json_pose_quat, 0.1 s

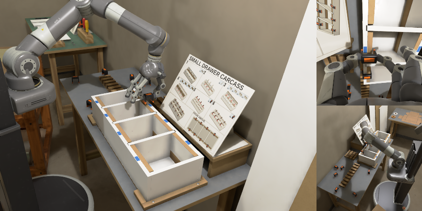R 477 -372 194, -11 5 -99, -95 30 12, 37, tips 0 -32 175, 30 94 176, 0 28 177, -30 95 176. Base. Camera -378 -1221 835, 64 58 -50, 69 -72 5
{"arm": {"position": [0.477, -0.372, 0.194], "rotation": [0.031, 0.588, -0.807, -0.051], "gripper": 0.037, "thumb": [0.000, -0.032, 0.175], "index": [0.030, 0.094, 0.176], "middle": [0.000, 0.028, 0.177], "ring": [-0.030, 0.095, 0.176]}, "base": [0.000, 0.000, 0.000]}

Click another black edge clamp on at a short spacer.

{"arm": {"position": [0.475, -0.375, 0.193], "rotation": [0.033, 0.587, -0.807, -0.050], "gripper": 0.023, "thumb": [0.000, -0.005, 0.165], "middle": [0.000, -0.012, 0.159]}}
